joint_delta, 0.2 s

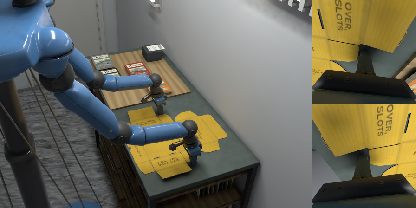R joints 1 26 58 0 -75 -1, 624 -222 14, 17 0 -99, 0 100 0, 0. L joints -2 27 58 -1 -75 2, 625 195 14, 17 0 -99, 0 100 0, 0. Torso joints 845. Base. Camera 30 -1215 1189, 30 75 -59, 93 -37 1

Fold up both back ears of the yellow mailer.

R489498502499501517500 L488503493498504512501 B500500500
